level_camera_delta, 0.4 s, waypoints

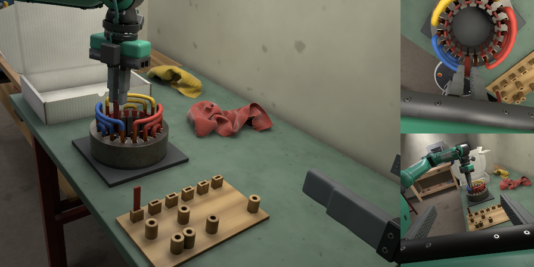R 160 180 272, -51 7 86, 86 12 50, 110. L -138 337 733, -4 99 -9, 93 0 -38, 11. Camera 496, 4 48 87, 100 -9 0

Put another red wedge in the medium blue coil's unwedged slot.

R500500499500500500500 L500503500500502499489
